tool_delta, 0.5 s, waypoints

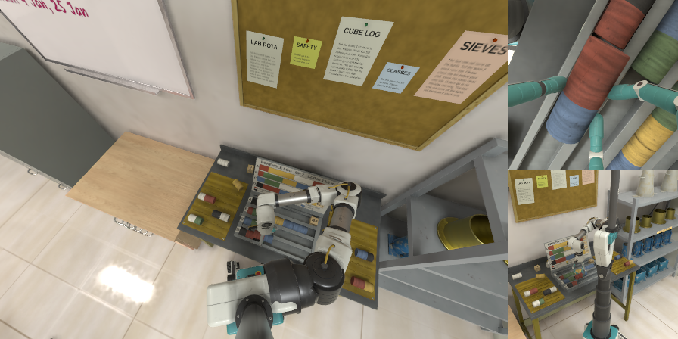R 55 1099 231, 3 100 -4, 35 3 94, 41, tips 0 -37 199, 17 13 197, -17 14 197. Base. Head -10 59. Camera 1190, 0 86 51, 100 0 0

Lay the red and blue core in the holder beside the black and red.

R499500548500502500484t500523495i500486498m503482496 B500500500
